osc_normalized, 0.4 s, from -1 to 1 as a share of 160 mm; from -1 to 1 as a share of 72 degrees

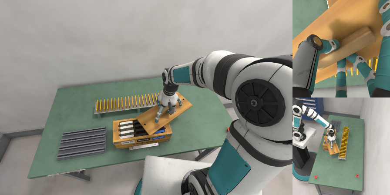R 439 133 195, 0 0 -100, 73 68 -1, 18, tips 0 -19 146, 89 -29 145, 9 13 145, -9 13 146, -89 -29 145. Base. Camera 16 196 826, 61 7 -79, 12 -99 0

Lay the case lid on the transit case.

[-0.339, 0.465, 0.003, -0.008, 0.003, -0.220, 0.96, 0.000, 0.000, 0.000, 0.000, 0.000, 0.000, 0.008, -0.002, 0.006, -0.007, -0.001, 0.006, 0.000, 0.000, 0.000, 0.000, 0.000, 0.000]
